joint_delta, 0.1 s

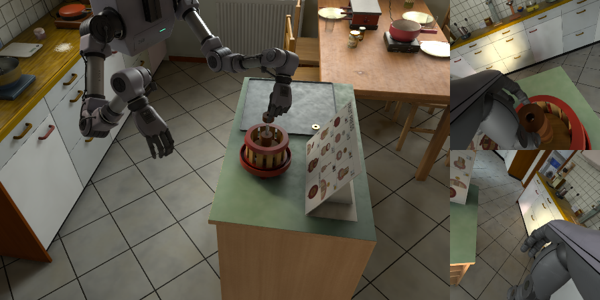R joints 24 36 124 31 -107 26, 500 -401 1168, 0 0 -100, 99 -17 0, 60, tips 15 9 125, 24 84 126, 5 84 125, -14 84 121, -36 84 110. L joints 48 -11 68 26 -98 -33, 627 64 1048, -23 -12 -97, -60 80 4, 28, tips 15 -15 124, 23 -70 126, 5 -45 63, -12 -42 56, -28 -40 51. Torso joints 784. Base. Camera 1196 -955 1929, -46 58 -67, 80 60 -3

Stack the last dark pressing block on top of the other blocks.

R500500500501500501499t500500500i500500500m500499500r500499500l500500500 L513488464491522492485t504485498i499514497m500499499r500499500l500499500 B500500500
